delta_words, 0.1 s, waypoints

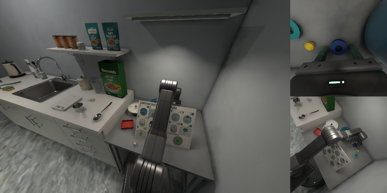R 301 700 771, 0 100 -2, -95 1 32, 70. Base. Camera 720, 0 57 82, 100 0 0

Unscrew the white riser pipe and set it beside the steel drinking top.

R left 2 up 27 away 1 tipaway 0 close 29 B500499501
